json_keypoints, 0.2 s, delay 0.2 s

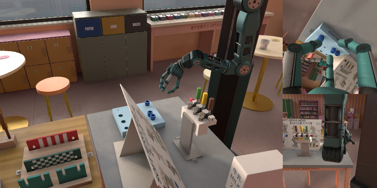R 238 -334 124, 43 -37 -82, 57 82 -7, 44, tips 0 -30 152, 26 15 153, -26 15 153. Base. Camera 1307 -59 750, -80 -31 -52, -36 93 0
{"arm": {"points": [186.5, -289.4, 222.7, 220.0, -359.7, 126.0, 256.3, -307.7, 121.7], "thumb": [0.0, -29.9, 152.5], "index": [26.0, 15.0, 152.6], "middle": [-26.3, 15.2, 152.6]}, "base": [0.0, 0.0, 0.000]}

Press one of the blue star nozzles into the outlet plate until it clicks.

{"arm": {"points": [238.2, -371.5, 221.6, 254.5, -415.6, 106.8, 287.1, -361.2, 108.0], "thumb": [0.0, -29.2, 152.8], "index": [25.6, 14.7, 152.9], "middle": [-25.9, 14.9, 153.0]}, "base": [0.0, 0.0, 0.001]}
